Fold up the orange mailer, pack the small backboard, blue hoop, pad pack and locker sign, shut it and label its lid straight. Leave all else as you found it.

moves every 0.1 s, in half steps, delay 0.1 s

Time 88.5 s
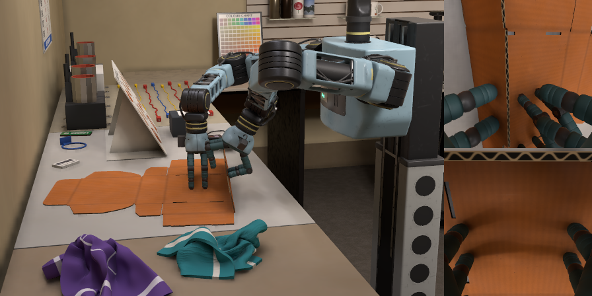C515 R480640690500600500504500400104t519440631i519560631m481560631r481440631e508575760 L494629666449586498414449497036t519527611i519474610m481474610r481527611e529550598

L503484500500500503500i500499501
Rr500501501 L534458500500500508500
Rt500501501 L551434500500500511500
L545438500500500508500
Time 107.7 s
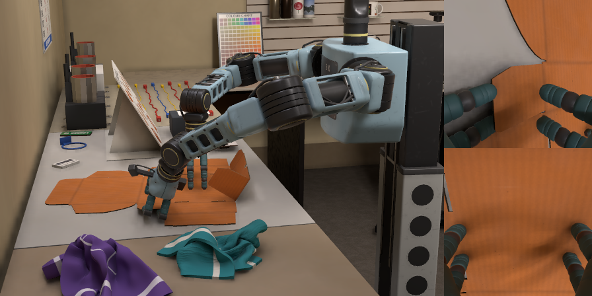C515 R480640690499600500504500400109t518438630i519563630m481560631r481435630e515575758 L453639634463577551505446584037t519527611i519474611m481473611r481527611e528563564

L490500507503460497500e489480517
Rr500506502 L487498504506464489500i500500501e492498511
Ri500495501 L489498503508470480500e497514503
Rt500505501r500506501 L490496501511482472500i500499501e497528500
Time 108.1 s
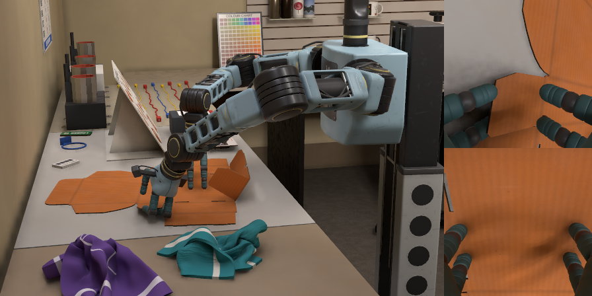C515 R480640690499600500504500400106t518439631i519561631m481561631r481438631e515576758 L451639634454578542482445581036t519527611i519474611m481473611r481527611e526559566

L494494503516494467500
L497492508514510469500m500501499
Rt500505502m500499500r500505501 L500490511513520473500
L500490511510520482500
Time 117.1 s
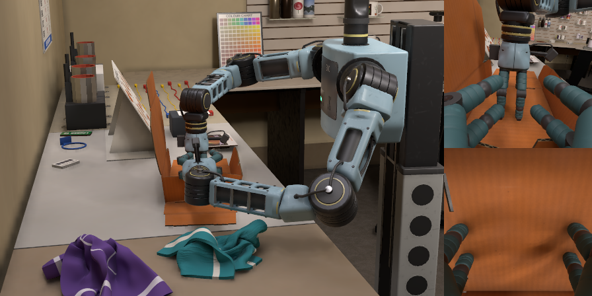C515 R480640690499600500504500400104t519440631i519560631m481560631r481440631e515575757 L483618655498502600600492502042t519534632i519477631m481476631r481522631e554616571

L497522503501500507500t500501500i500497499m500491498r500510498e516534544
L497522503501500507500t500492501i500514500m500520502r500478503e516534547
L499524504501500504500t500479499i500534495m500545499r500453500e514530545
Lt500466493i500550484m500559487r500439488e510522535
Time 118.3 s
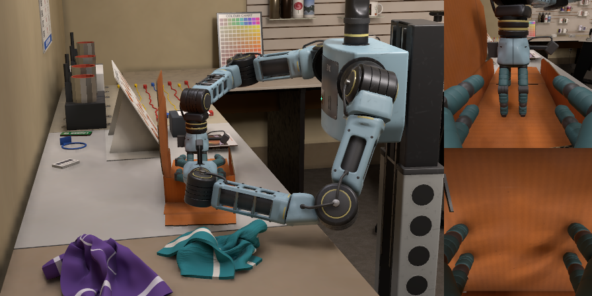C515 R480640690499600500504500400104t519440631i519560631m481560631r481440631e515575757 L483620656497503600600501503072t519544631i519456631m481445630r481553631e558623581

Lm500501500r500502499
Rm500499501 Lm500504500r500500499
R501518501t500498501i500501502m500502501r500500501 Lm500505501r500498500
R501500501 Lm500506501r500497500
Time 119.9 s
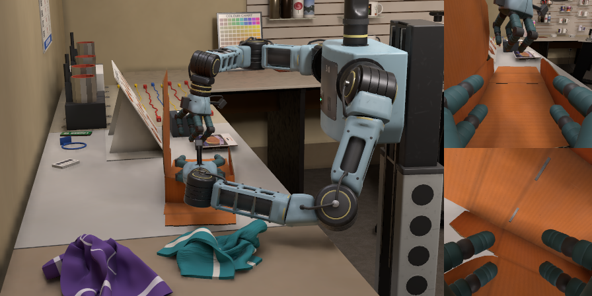C515 R476616705479598499552510415042t519472613i519530615m481529614r481471614e525565774 L483621656498504600600500502072t519544631i519456631m481457631r481545631e558624580

R480512571523434528500t500510495i500486494m500484492r500516492
R480514571525434528500t500502499i500497499m500497499r500503499e562498548 Lm500498500r500497500
R480514571528436528500t500507496i500489493m500490494r500510494 Lm500498500
R479514569531438528500t500495502i500507501m500507502r500493502
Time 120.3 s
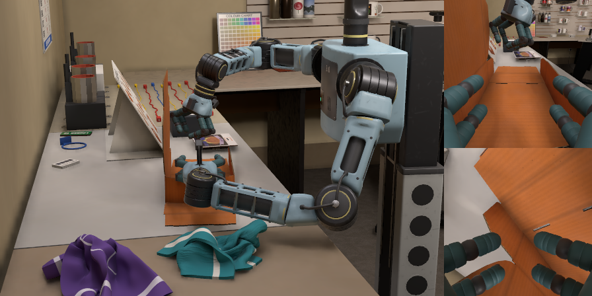C515 R472618719462592499580532449025t518479609i519520610m481519609r481481609e536566783 L483621656498504600600500502072t519544631i519456631m481456631r481545631e558624580

R475516568531440528500 Lm500498500
R459524561531446525500i500508503r500492503
R446536551527456521500m500504501 Lm500498500
R445554530518472513500t500499500
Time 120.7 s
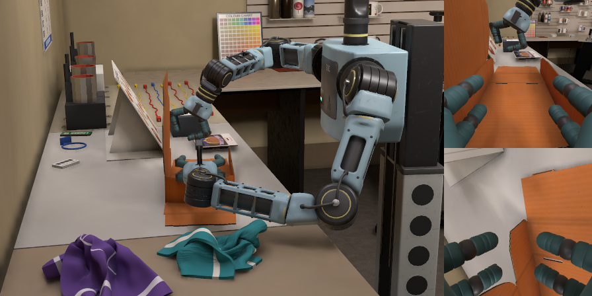C515 R467621731447585498585552488035t518474611i519525610m481525611r481476611e546566789 L483621656498504600600500502072t519544631i519456631m481456631r481544631e558623580

R456570510
R472570497503496503500
R484560493
R501540484
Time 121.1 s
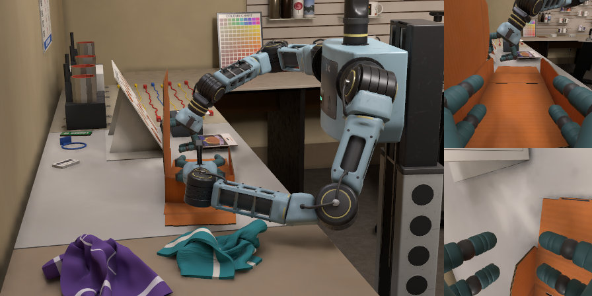C515 R459631735443582498582557503037t518474611i519526611m481526611r481474611e543569787 L483621656498504600600500502072t519544631i519456631m481455631r481544631e558623580

R517524475
R537512472
R551504475
R564502476 Lm500499499
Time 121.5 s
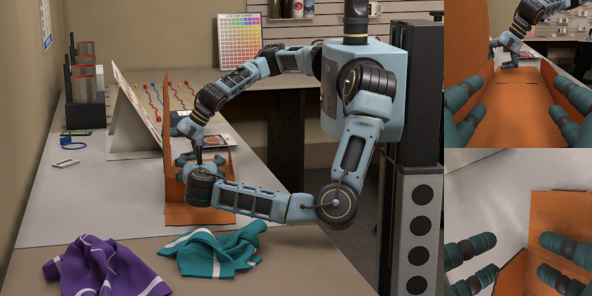C515 R460636732443582498582557503037t518473611i519526611m481526611r481474611e542571786 L483621656497504600600500503072t519544631i519456631m481456631r481544631e558623580

R569502470 Lr500499501
R568502460
R559502449r500501499
R547502439e472502486
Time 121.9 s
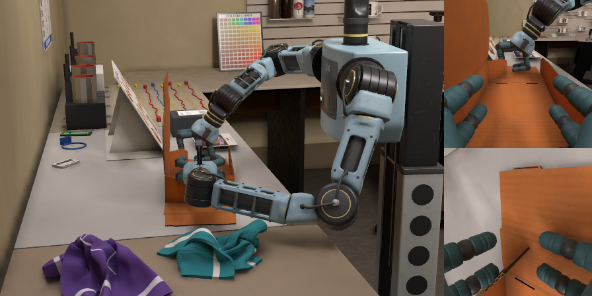C515 R471637727442582498582558502037t518473611i519526611m481526611r481473612e545572788 L483621656498504600600500502072t519544631i519456631m481456631r481544631e558623580

R535502431e458506477 Lm500497500r500498500
R520500426
R507500425
R491500424 Lr500498500
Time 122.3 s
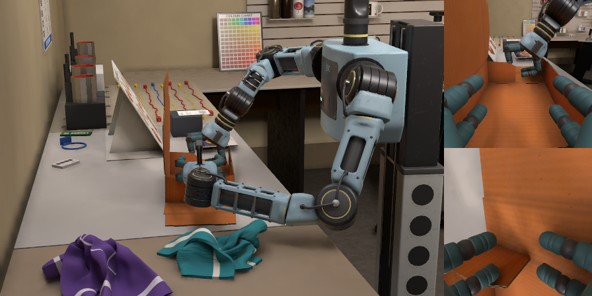C515 R479637715442582498582558502037t518473611i519526611m481526611r481473611e539573784 L483621656498504600600500502072t519544631i519456631m481456631r481544631e558623580

R479500428
R467500434
R460500443
R455500455
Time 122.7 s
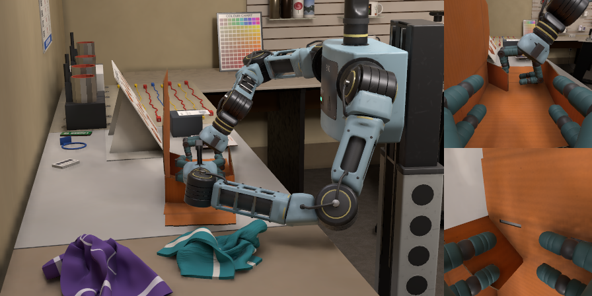C515 R477637703443582499582557502037t518473611i519526611m481526611r481474610e528576775 L483621656497504600600500503072t519544631i519456631m481455631r481544631e558623580

R455500466
R466500480
hold
hold
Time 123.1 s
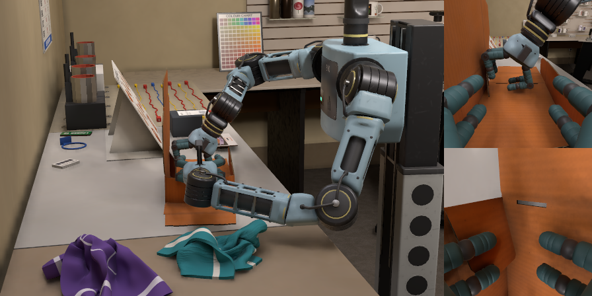C515 R469637696443582499582557502037t518473611i519526611m481526611r481474610e522577768 L483621656497504600600500503072t519544631i519456631m481455631r481544631e558623580

Lr500499500
Rr500499501
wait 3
R497502500
hold
R497502500 Lm500499500
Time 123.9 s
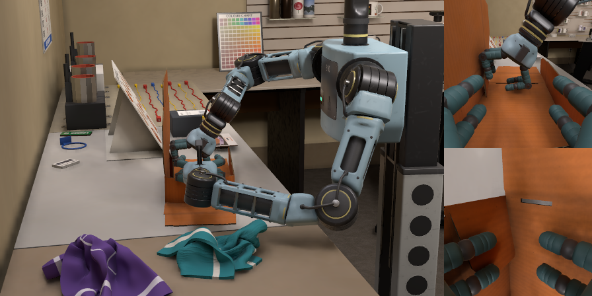C515 R469637696443582498582557502037t518473611i519526611m481526611r481473611e522577768 L483621656497504600600500503072t519544631i519456631m481455631r481544631e558623580

hold
hold
R492502497
R490502499
R511502508
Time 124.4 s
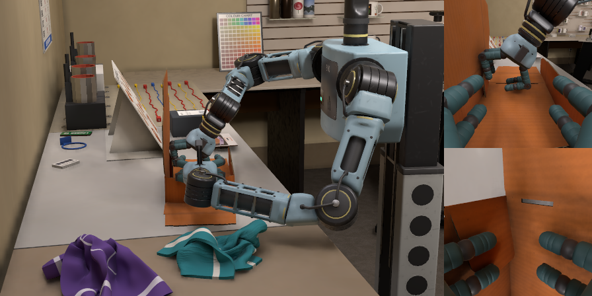C515 R468637696443582498582557502037t518473611i519526611m481526611r481473611e522577768 L483621656497504600600500503072t519544631i519456631m481456631r481544631e558623580

R540502525
R557502548r500498500
R559498565
R547494575r500499500
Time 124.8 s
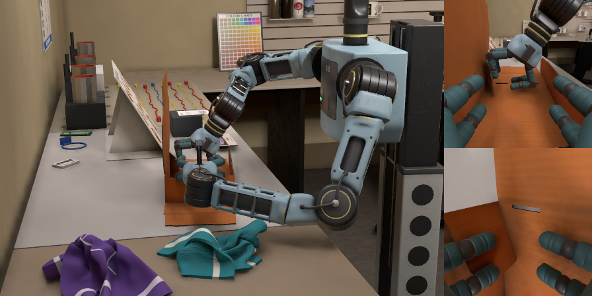C515 R473637699442582498582558502037t518473611i519526611m481526611r481474611e525577772 L483621656497504600600500503072t519544631i519456631m481456631r481545631e558623580

R530484578
R511452582r500499500
R503420582497504497500r500501500
R516412569477516489500r500501500
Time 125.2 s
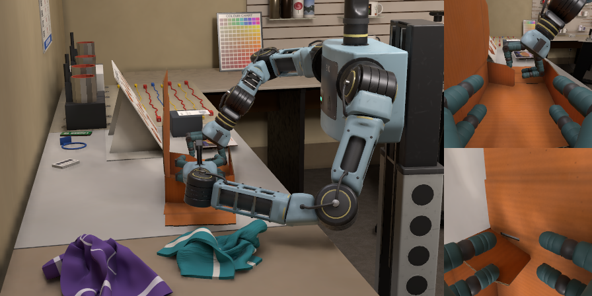C515 R479633713442582498582558502037t518473611i519526611m481526611r481473611e537573783 L483621656497504600600500503072t519544631i519456631m481456631r481544631e558623580

R533426549456532479500r500501500
R547452527439546467500r500499500
R555472510431554459500r500499500
R558484499429558452500
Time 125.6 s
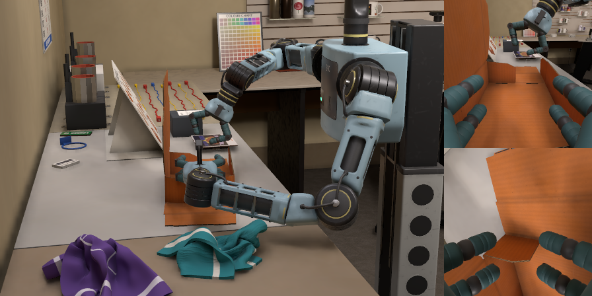C515 R484621722450586489585547478037t518473611i519526611m481526611r481474611e553567792 L483621656498504600600500502072t519544631i519456631m481456631r481544631e558623580

R561490493431558448500
R559492491435558443500
R561492490438558441500
R561492490441558435500
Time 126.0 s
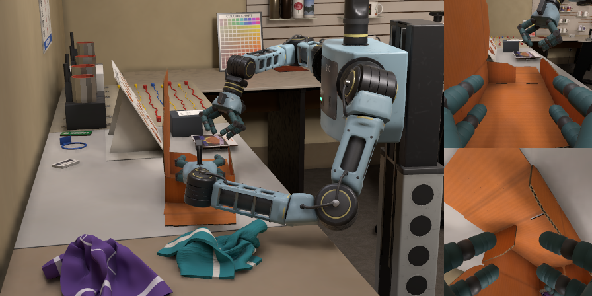C515 R495618721468589467578505438037t518473611i519526611m481526611r481473611e565566795 L483621656498504600600500502072t519544631i519456631m481456631r481544631e558623580

R561494490445558431500 Lr500498501
R558500490448556425500
R555508490452552424500e531502503
R545530492459546428500e516506501
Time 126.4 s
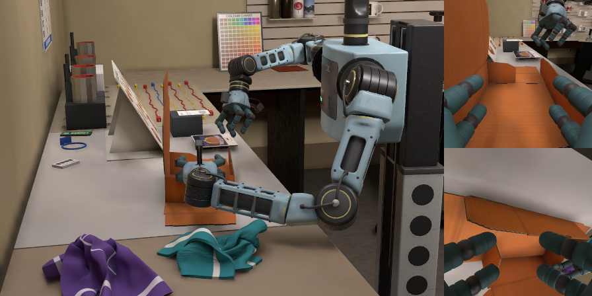C515 R505617719484584448550462423037t518473611i519526611m481526611r481473611e574564796 L483621656498504600600500502072t519544631i519456631m481456631r481544631e558623580

R534550494469536438500e499508499
R516560496480522458500e484508499
R499558499490510479500
R473540499 Lr500499500
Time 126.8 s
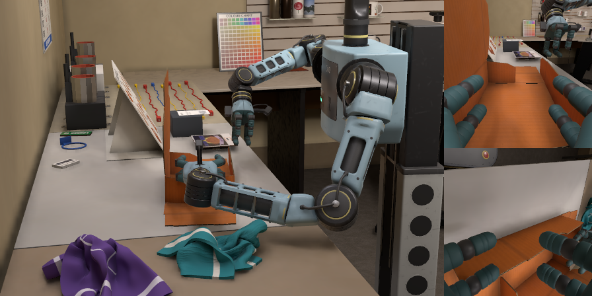C515 R514624718501572430506430428037t518473611i519526611m481526611r481473611e575566796 L483621656498504600600500502072t519544631i519456631m481456631r481544632e558624580

R452522500
R434508496
R424502489
R421500475500502500500e421506486
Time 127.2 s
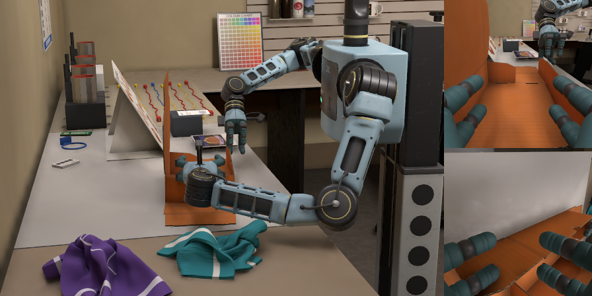C515 R509629718502570429503429430037t518473611i519526611m481526611r481473611e567568795 L483621656498504600600500502072t519544631i519456631m481456631r481544631e558624580

R425500459
R435500446 Lr500499499
R448500439
R459500439
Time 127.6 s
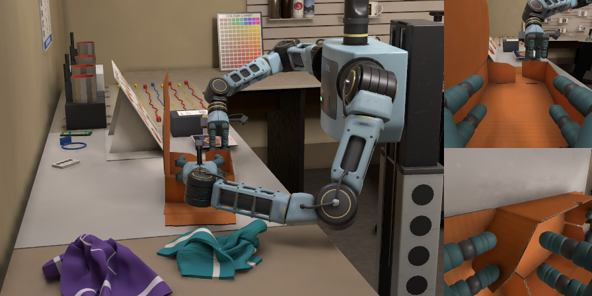C515 R494629712503570429502429430037t518473611i519526611m481526611r481473611e553569792 L483621656498504600600500502072t519544631i519456631m481456631r481544631e558623580

R469500446
R482500465
R492500480 Lr500499501
Lm500498499
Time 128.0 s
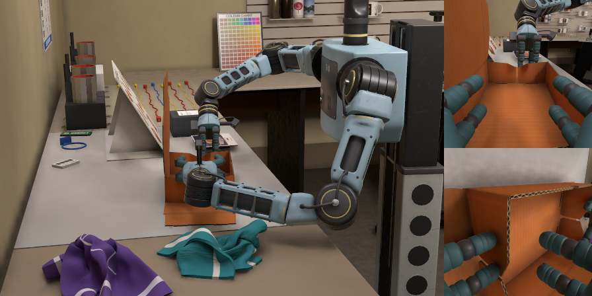C515 R488629703502571429502429429037t518473611i519526611m481526611r481473611e544570788 L483621656497504600600500503072t519544631i519456631m481456631r481544630e558623580

hold
hold
Lm500498500
R501500490
